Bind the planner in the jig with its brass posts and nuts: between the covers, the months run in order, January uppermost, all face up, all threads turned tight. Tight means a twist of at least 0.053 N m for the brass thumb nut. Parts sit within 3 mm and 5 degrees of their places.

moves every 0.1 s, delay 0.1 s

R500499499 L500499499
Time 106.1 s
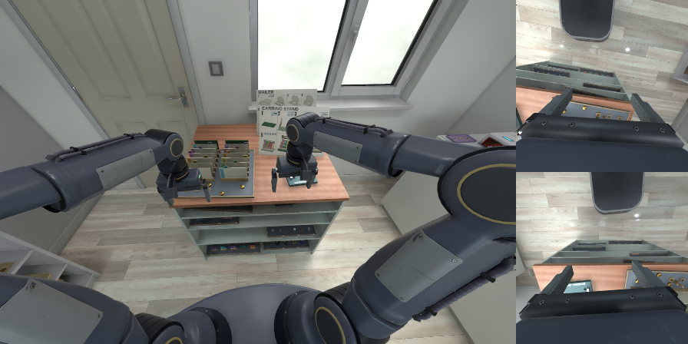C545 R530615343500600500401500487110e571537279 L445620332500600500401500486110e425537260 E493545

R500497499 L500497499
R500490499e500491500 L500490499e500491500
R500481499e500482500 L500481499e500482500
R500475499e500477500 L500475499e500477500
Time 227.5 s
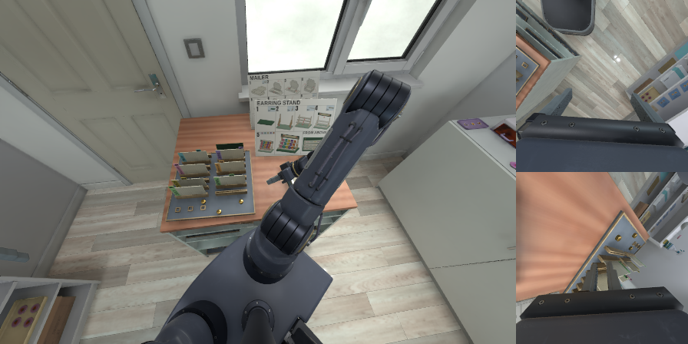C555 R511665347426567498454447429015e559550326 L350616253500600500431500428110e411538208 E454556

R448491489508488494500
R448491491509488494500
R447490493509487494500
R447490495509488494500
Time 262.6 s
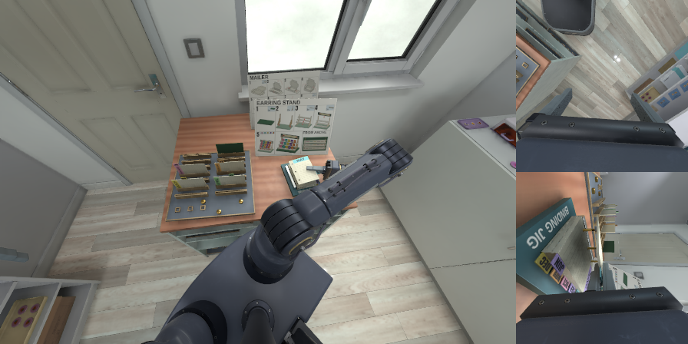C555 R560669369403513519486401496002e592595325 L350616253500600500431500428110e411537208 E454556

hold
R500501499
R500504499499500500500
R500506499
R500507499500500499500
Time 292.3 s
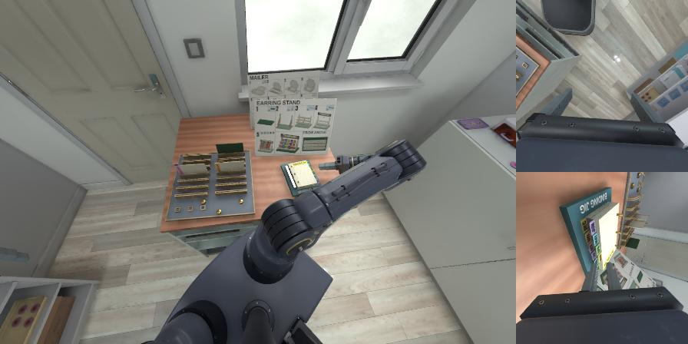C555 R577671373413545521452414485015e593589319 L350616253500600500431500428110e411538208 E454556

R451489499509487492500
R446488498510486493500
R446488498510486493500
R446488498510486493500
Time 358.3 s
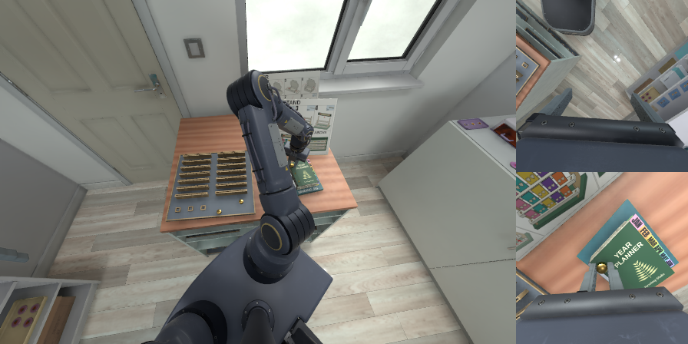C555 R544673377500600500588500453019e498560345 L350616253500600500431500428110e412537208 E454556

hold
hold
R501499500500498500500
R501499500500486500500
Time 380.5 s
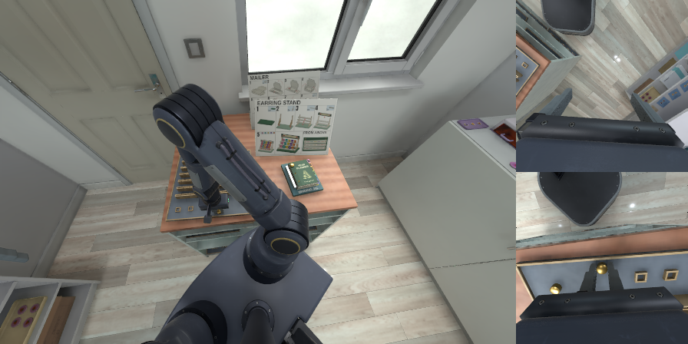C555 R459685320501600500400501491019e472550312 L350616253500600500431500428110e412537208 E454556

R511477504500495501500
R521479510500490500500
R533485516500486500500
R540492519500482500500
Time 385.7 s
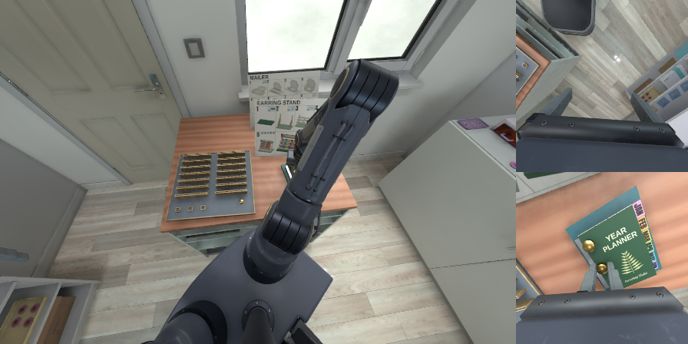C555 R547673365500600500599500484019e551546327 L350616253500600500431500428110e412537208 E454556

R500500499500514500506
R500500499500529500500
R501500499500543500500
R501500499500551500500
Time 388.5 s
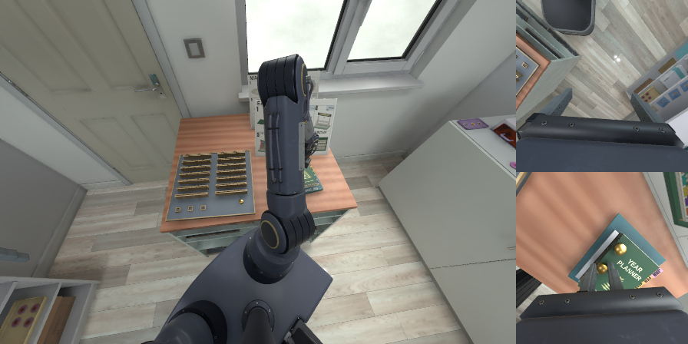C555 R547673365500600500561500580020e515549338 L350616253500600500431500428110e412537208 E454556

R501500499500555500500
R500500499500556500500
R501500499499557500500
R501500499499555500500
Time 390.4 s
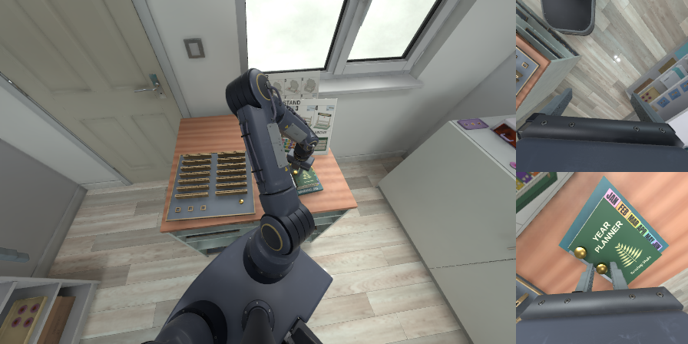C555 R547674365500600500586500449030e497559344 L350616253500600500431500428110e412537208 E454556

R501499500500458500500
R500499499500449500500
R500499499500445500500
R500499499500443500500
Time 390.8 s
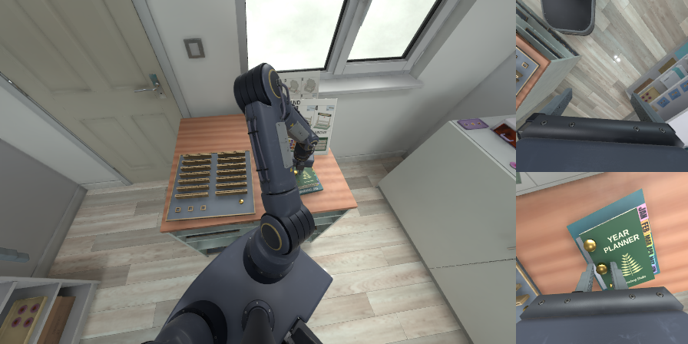C555 R547674365500600500600500502030e504554342 L350616253500600500431500428110e412537208 E454556

R501500499500443500500
R501500499500443501500
R501499499500443501500
R500499499500444500500
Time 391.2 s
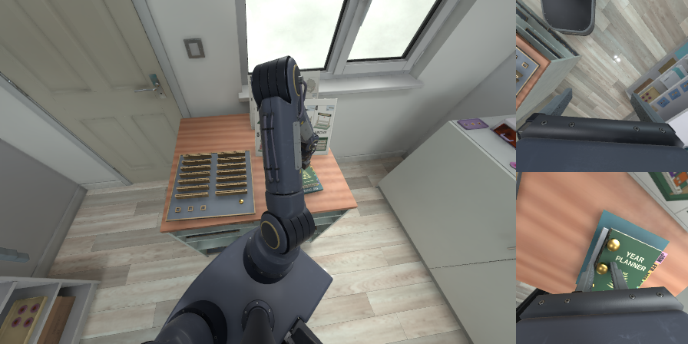C555 R547674365500600500567500574030e514550339 L350616253500600500431500428110e412537208 E454556

R500499499500444500500
R500499499500444500500
R501499499500443501500
R500500499500443501500
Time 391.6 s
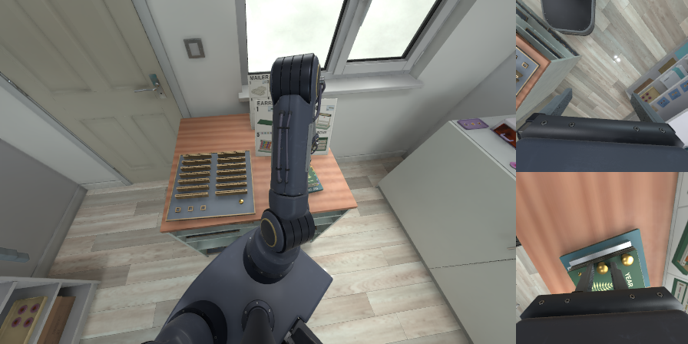C555 R547674365500600500491500600030e522547336 L350616253500600500431500428110e412537208 E454556

R500499500500445500500
R500499499500445500500
R501499499500444500500
R501500499500443500500
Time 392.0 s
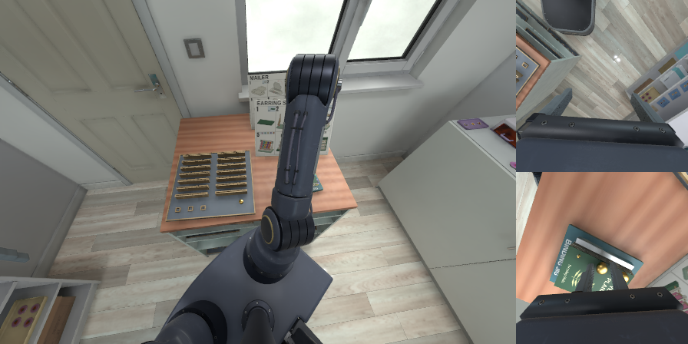C555 R547673365500600500421500561030e530545334 L350616253500600500431500428110e412537208 E454556

R500499499500444501500
R500499499500444501500
R501499499500444500500
R501500499501444500500
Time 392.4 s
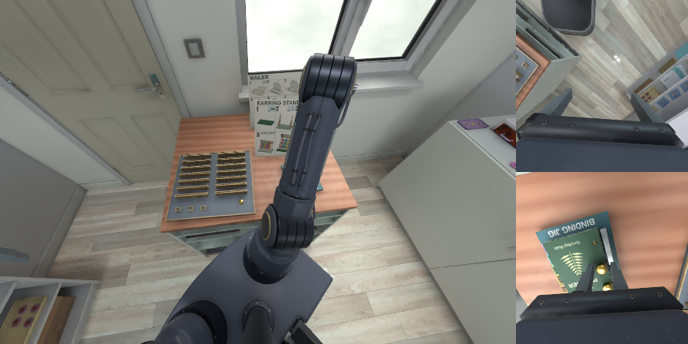C555 R547673365500600499402500483030e536545332 L350616253500600500431500428110e412538208 E454556

R500500499500443500500
R500499499500443500500
R500499499500443500500
R501499499500444500500
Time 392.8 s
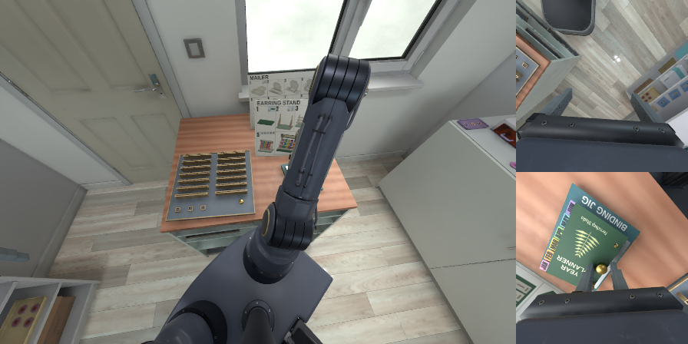C555 R547673365500600500446500416030e541545330 L350616253500600500431500428110e412538208 E454556

R501499499500445500500
R501499499500444501500
R500500499500443501500
R500500499501443500500
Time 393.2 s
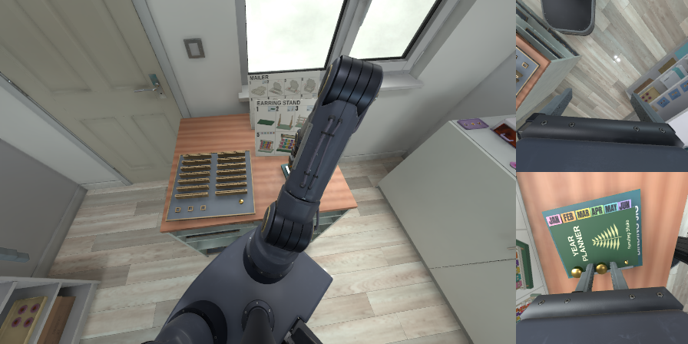C555 R547673365500600500524500403030e546546329 L350616253500600500431500428110e412538208 E454556

R500499499501444500500
R500499499500445500500
R500499500500453500500
R500499499500464500500
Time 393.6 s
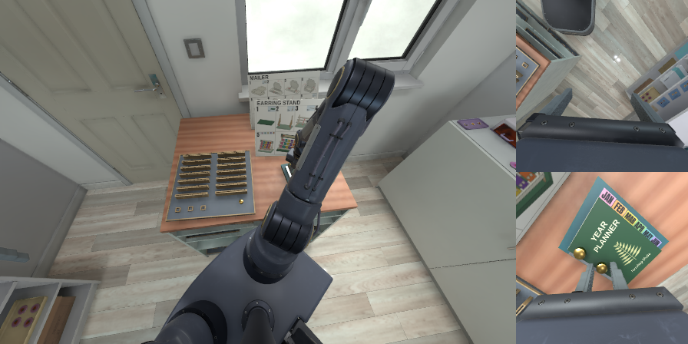C555 R547673365500600500587500451030e550546327 L350616253500600500431500428110e411538208 E454556

R501499499500479500500
hold
hold
hold
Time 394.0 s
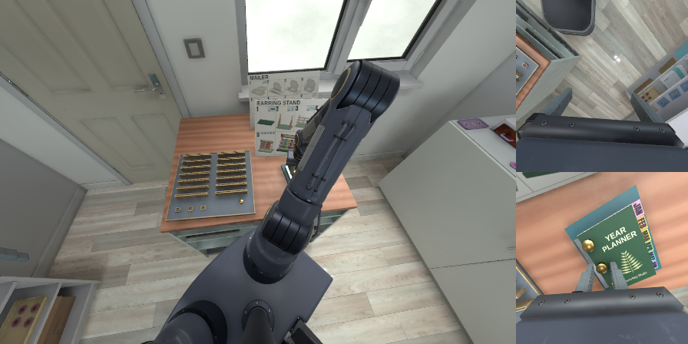C555 R547673365501600500599499484030e552547327 L350616253500600500431500428110e411538208 E454556

R500500499500500501470
hold
hold
hold
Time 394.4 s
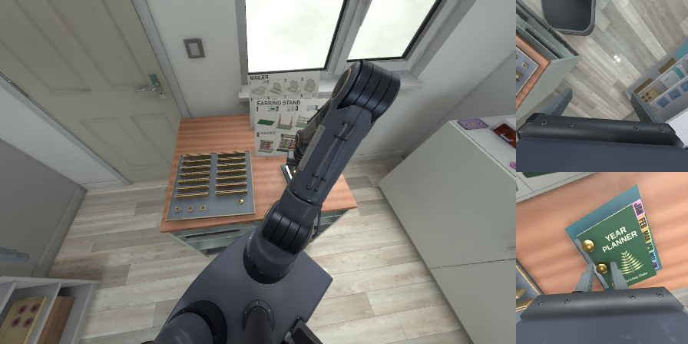C555 R547673365500600500599500484027e552547327 L350616253500600500431500428110e411538208 E454556

hold
hold
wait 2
R500499499500514500506
R500499499500529500500
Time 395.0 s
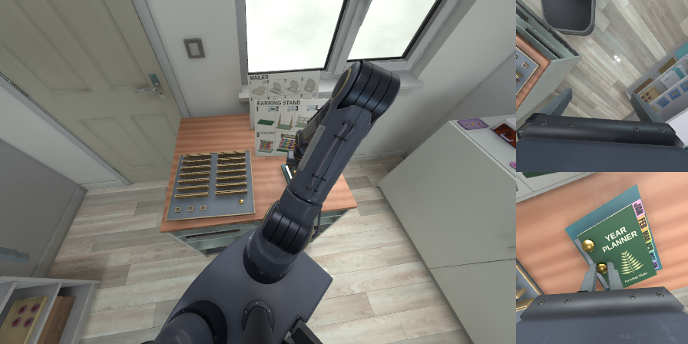C555 R547673365500600500598500482019e552547327 L350616253500600500431500428110e411538208 E454556

R500499499500543500500
R500499499500552500500
R500499499500555499500
R501499499500556499500
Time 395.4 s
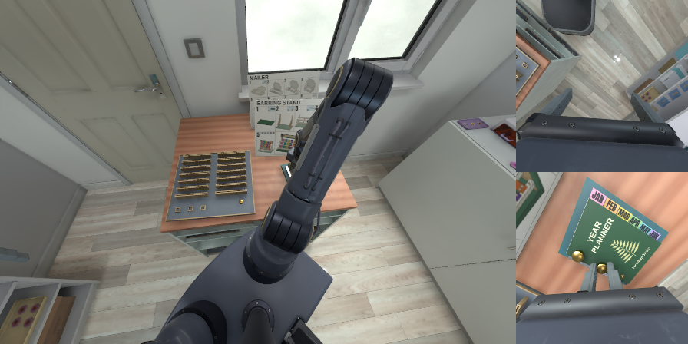C555 R547673365500600500574500433019e549546328 L350616253500600500431500428110e411537208 E454556

R501499499500557500500
R501499499500557500500
R501499499500556500500
R501499499499557500500
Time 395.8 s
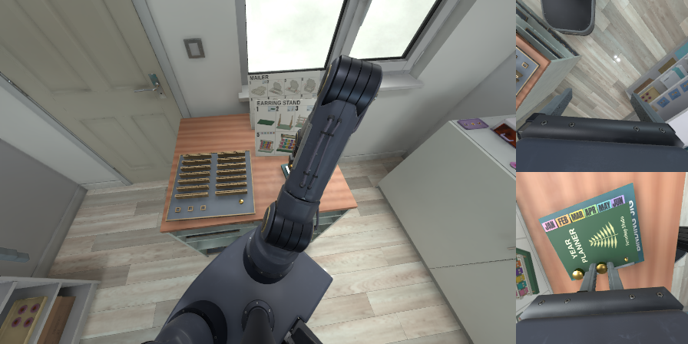C555 R547673365500600500491500400019e545545329 L350616253500600500431500428110e412537208 E454556

R501499499499556500500
R501500499499556499500e484499505
R500500498500556499500
R500499498500556500500
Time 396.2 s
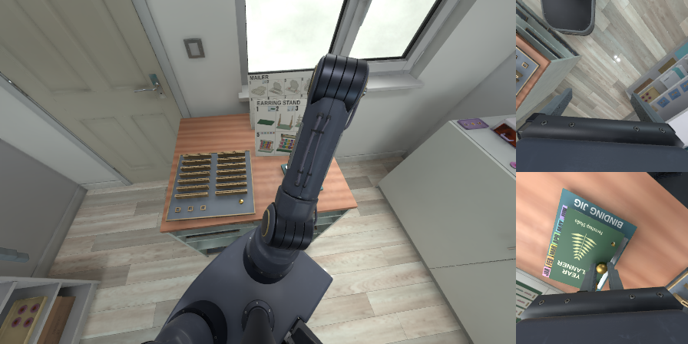C555 R547673365500600500422500438019e540545331 L350616253500600500431500428110e412537208 E454556

R500499498500557500500
R501500499499556500500
R501500499499556500500
R501499499500556500500
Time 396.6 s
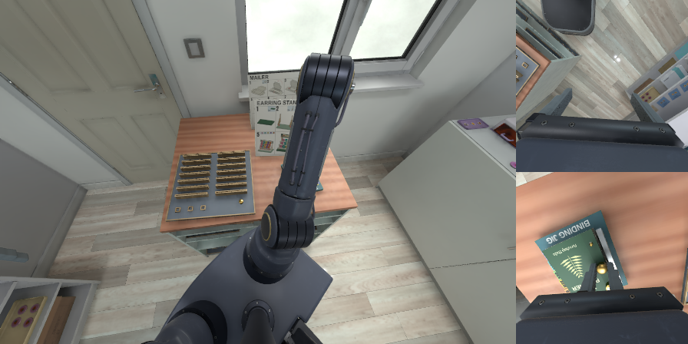C555 R547673365500600500401500515019e534545332 L350616253500600500431500428110e412537208 E454556

R500499499500557499500
R500499499500556500500
R500499499500557500500
R501500499500556500500
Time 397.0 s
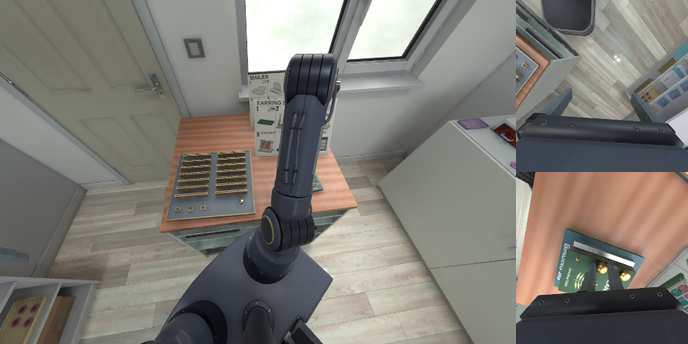C555 R547673365500600500444500583019e528545334 L350616253500600500431500428110e412537208 E454556

R501500499500557500500
R500499498500555500500e477506508
R500499498500556500500
R500500499499556500500
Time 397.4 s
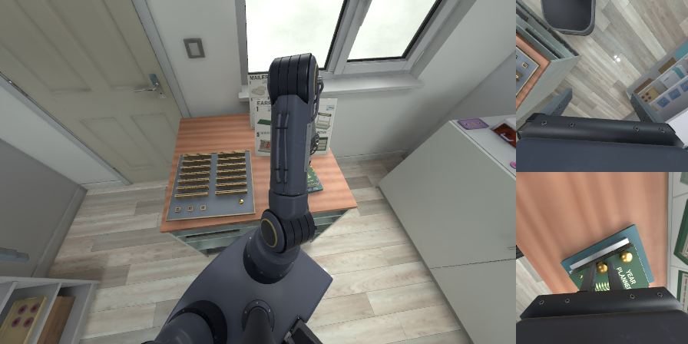C555 R547674365500600501524500597019e520547337 L350616253500600500431500428110e412538208 E454556

R501500499499555500500
R500500499500555500500
R500499499500557500500
R500499499500556500500
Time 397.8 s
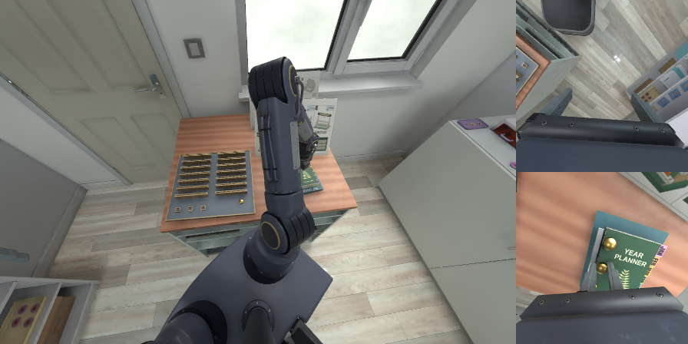C555 R547674365500600501587500550019e511551340 L350616253500600500431500428110e412537208 E454556

R501500499499557500500
R501500499500555500500
R500499499500547500500
R500499499500536500500
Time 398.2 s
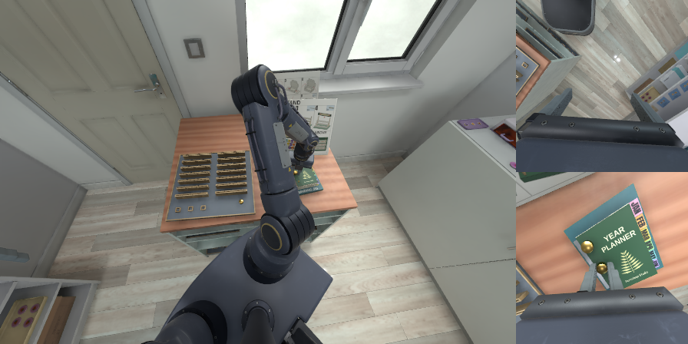C555 R547674365500600500596500471019e501556343 L350616253500600500431500428110e412537208 E454556

R500499499500521500500
hold
hold
hold
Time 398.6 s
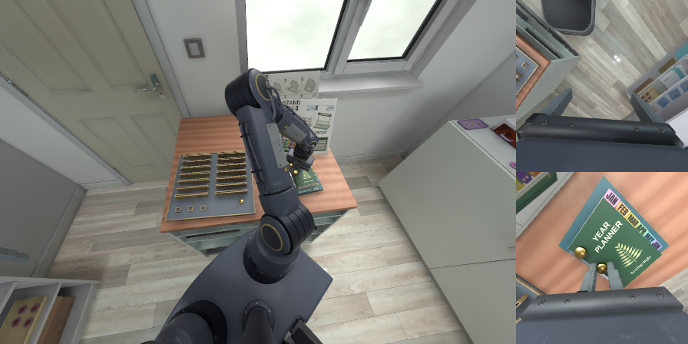C555 R547674365500600500585500448019e497559344 L350616253500600500431500428110e412537208 E454556

R501500499500500500511
hold
hold
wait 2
R500499499
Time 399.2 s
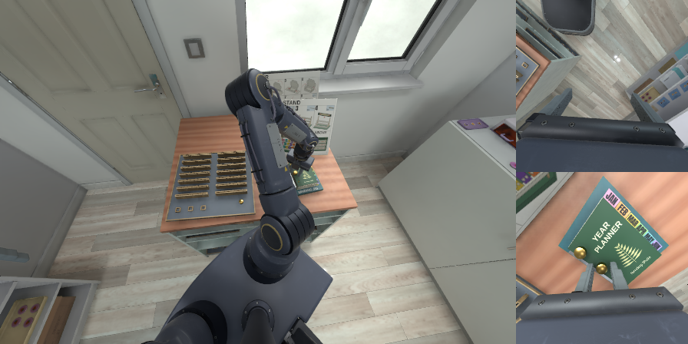C555 R547674365500600500585500448030e497559344 L350616253500600500431500428110e412537208 E454556

R500499499500492500500
R500499499500479500500
R501499499500465500500
R501499499500453500500
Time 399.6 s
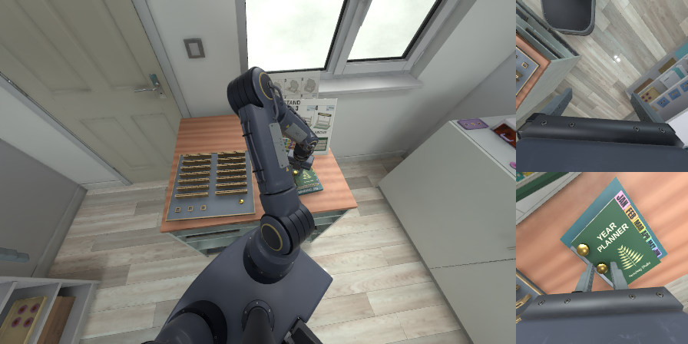C555 R547674365500600500594500465030e498558343 L350616253500600500431500428110e412537208 E454556

R501500499500446500500
R500500499500444500500
R500499500500443500500
R500499500500444500500
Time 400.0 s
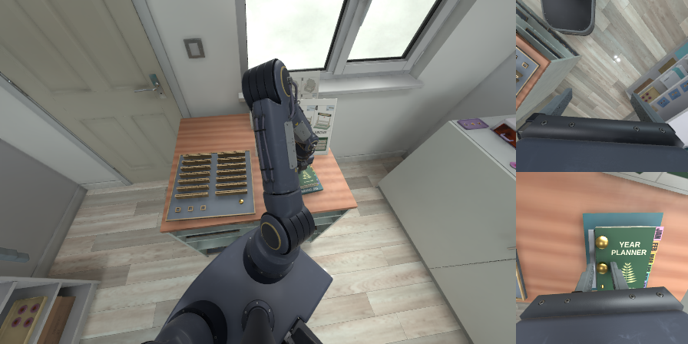C555 R547674365500600500591500541030e507552341 L350616253500600500431500428110e412537208 E454556

R501499499500443501500
R501499499500444501500
R501499499500444500500
R500500499500444500500
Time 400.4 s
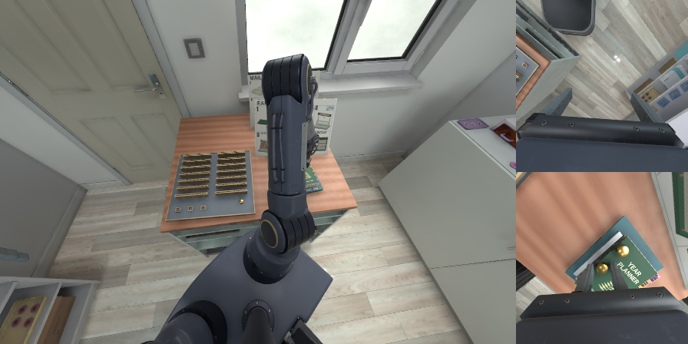C555 R547674365500600500541500591030e517548338 L350616253500600500431500428110e412537208 E454556

R500500499500443500500
R501499500500444500500
R500499499500444500500
R500499499500444500500
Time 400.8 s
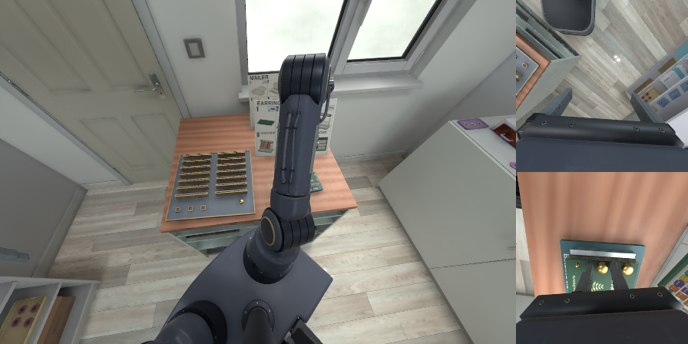C555 R547674365500600500452500588030e525546335 L350616253500600500431500428110e412538208 E454556

R500499499500443500500
R501500499500444500500
R501500499500443500500
R501499499500444500500
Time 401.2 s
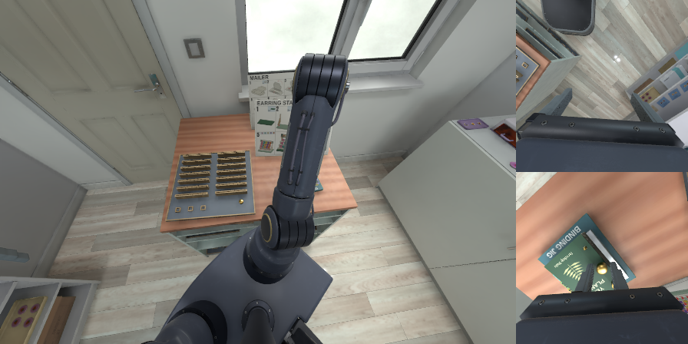C555 R547674365500600500403500523030e532545333 L350616253500600500431500428110e412537208 E454556

R500499499500445500500
R500499499500444500500
R500500499500444500500
R500500499500445500500
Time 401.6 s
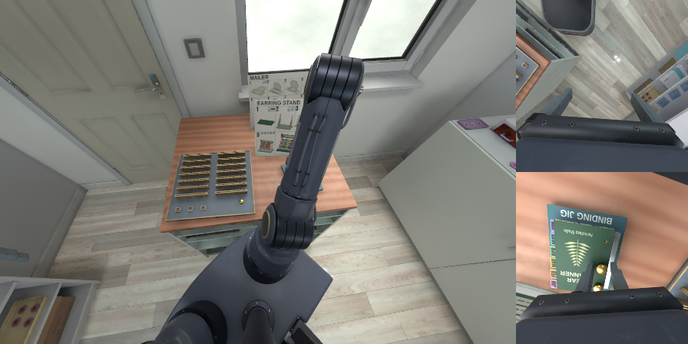C555 R547673365500600500417500444030e538545331 L350616253500600500431500428110e412538208 E454556

R500499499500445500500
R501499499500443500500
R501499499500444500500
R501499499500445500500
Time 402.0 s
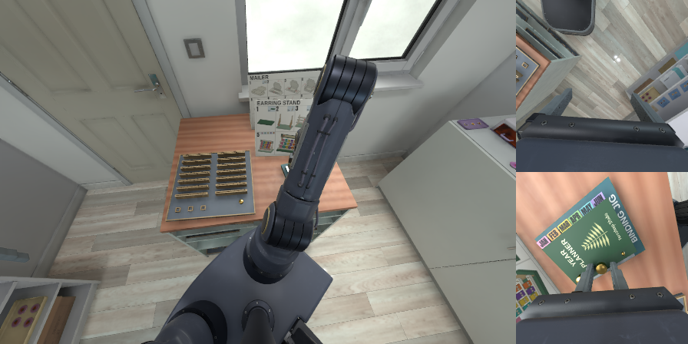C555 R547674365500600500484500401030e543545330 L350616253500600500431500428110e412538208 E454556

R500499499500444500500
R500500499500443500500
R500500499500444500500
R500499499500444501500
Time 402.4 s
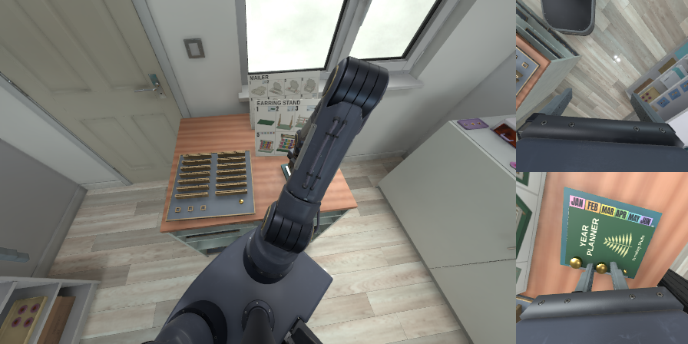C555 R547674365501600500553500415030e547546328 L350616253500600500431500428110e412538208 E454556

R501499499500449501500
R501499500500457500500
R500500500500472500500
R500500499500487500500
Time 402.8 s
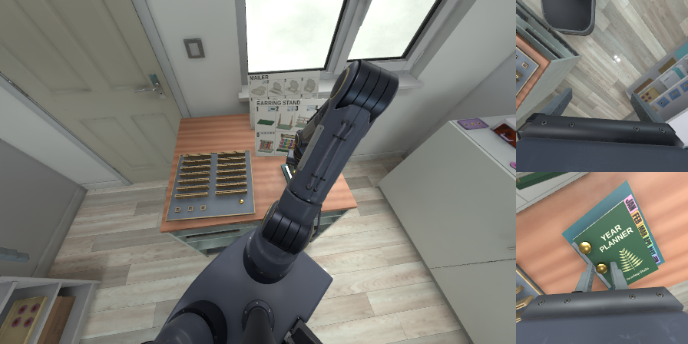C555 R547673365500600500597500478030e551547327 L350616253500600500431500428110e411538208 E454556

hold
R500499499
hold
R500499499500500500470
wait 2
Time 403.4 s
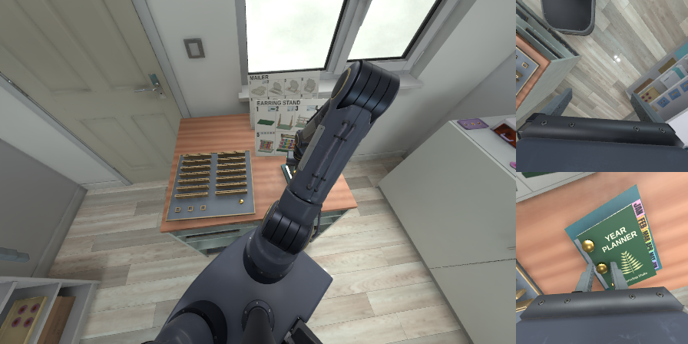C555 R547674365500600500599500484030e552547327 L350616253500600500431500428110e411538208 E454556

hold
hold
hold
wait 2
R500500500501514500506
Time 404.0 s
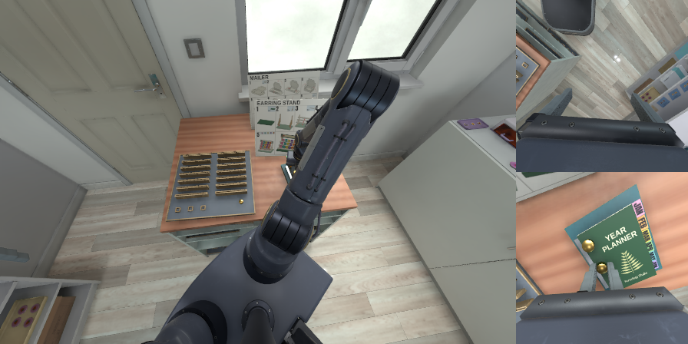C555 R547674365500600500599500484019e552547327 L350616253500600500431500428110e411538208 E454556

R500500499501529500500
R500500499500542500500
R501500500500552500500
R501500500500556500500
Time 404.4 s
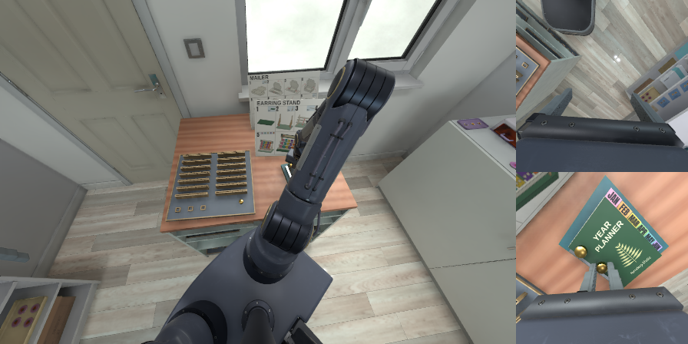C555 R547674365500600500581500442019e550546327 L350616253500600500431500428110e411538208 E454556

R501500499500556500500
R501500499500557500500
R501500499500556500500
R501500499500556499500
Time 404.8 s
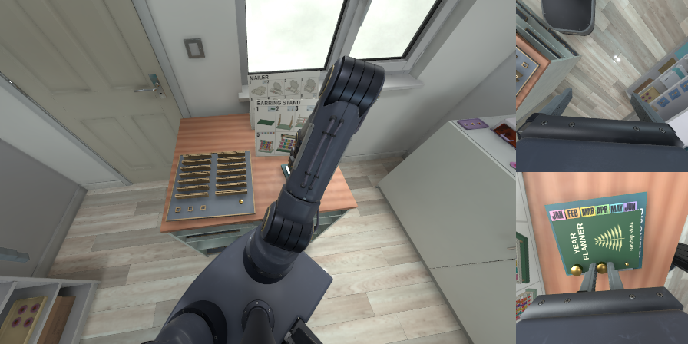C555 R547674365500600500512500401020e546546329 L350616253500600500431500428110e412537208 E454556

R501500499500556499500
R501500499500557499500
R501500498499557500500e484500505
R501500498499556500500
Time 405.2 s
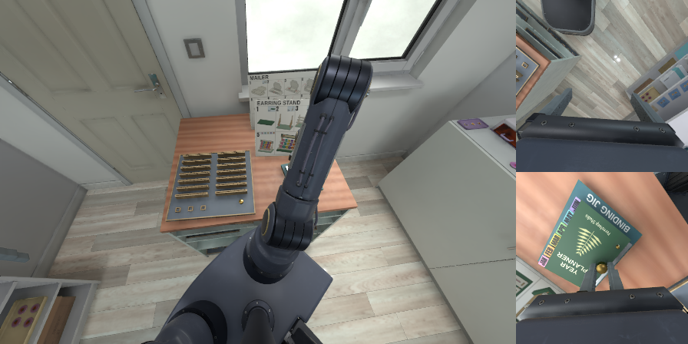C555 R547674365500600500435500424020e541545330 L350616253500600500431500428110e412537208 E454556

R501500498500556500500
R501500498500556500500
R500500499499557500500
R500500499499556500500
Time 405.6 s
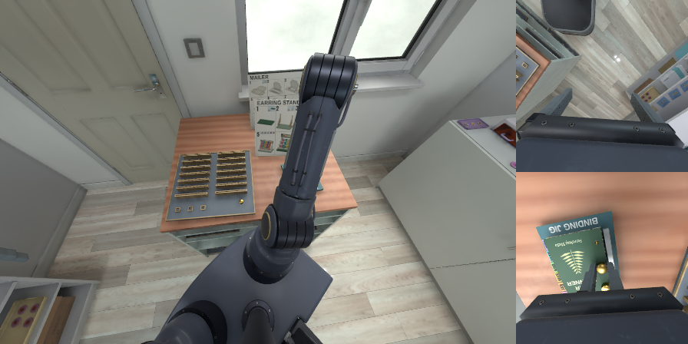C555 R547673365500600500400500496020e535545332 L350616253500600500431500428110e412537208 E454556

R500500499500556500500
R501500499500556500500
R501500499500556500500
R500500499499557500500
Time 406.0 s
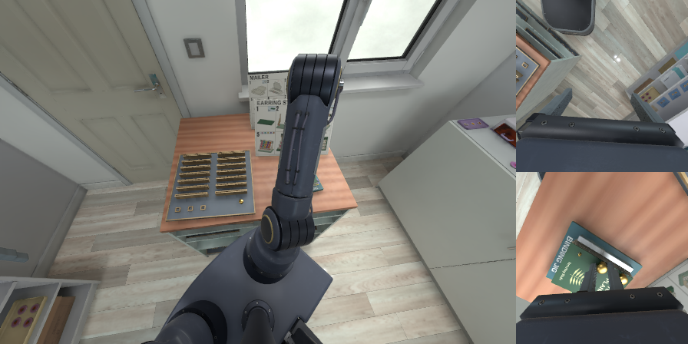C555 R547673365500600500429500570020e529545334 L350616253500600500431500428110e412537208 E454556

R500500499499555500500
R500500499500555500500
R501500498500557499500
R501500498500557500500
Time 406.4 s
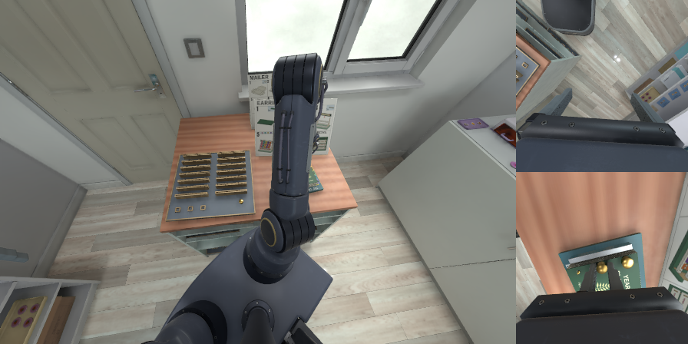C555 R547673365500600500502500600020e522547336 L350616253500600500431500428110e412537208 E454556

R501500499500557500500
R500500499499556500500
R500500499499555500500
R500500499500555500500
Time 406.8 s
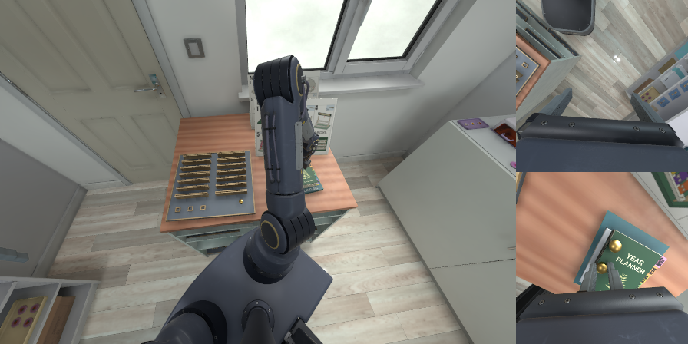C555 R547673365500600500569500573020e513549339 L350616253500600500431500428110e412537208 E454556

R501500499500556500500
R501500499500556500500
R500500499500554500500
R500500499500547499500
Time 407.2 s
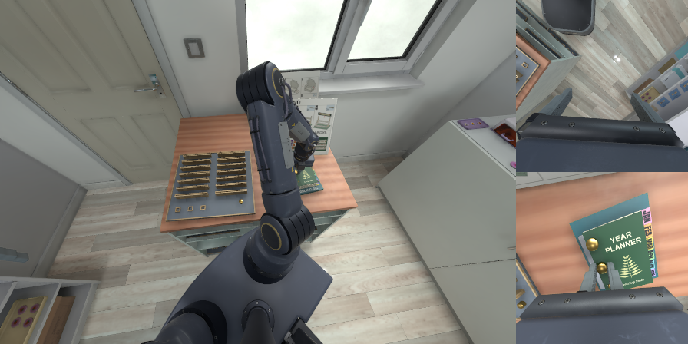C555 R547673365500600500600501491020e504554342 L350616253500600500431500428110e412537208 E454556

R500500499499538500500
R501500499500520500500e489509504
R501500499500507500500
hold
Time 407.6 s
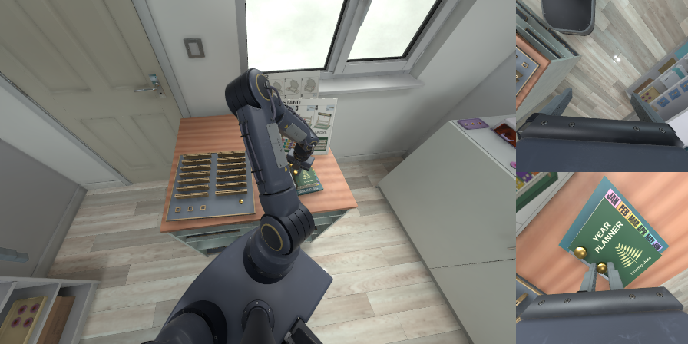C555 R547673365500600500586500449020e497559344 L350616253500600500431500428110e412537208 E454556

hold
hold
hold
R500500499500500500510
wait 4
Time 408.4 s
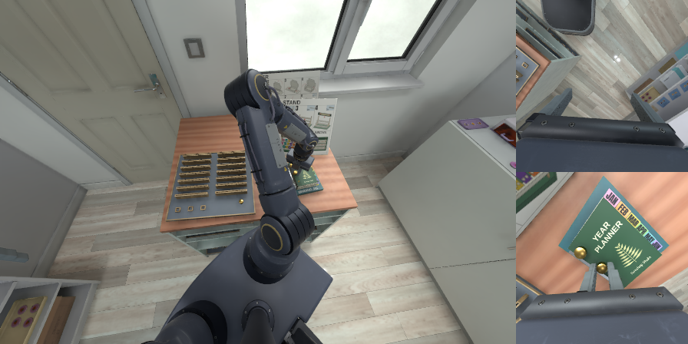C555 R547673365500600500585500448022e496559344 L350616253500600500431500428110e412537208 E454556

hold
R501499499500493500500
R501499499500481500500
R501499499500467500500
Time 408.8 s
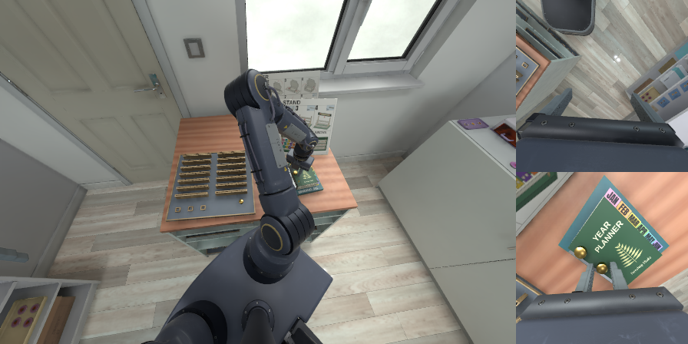C555 R547674365500600500586500448030e497559344 L350616253500600500431500428110e412537208 E454556

R501499500500457500500
R500499500500451500500
R500500499500448501500
R500500499500447501500
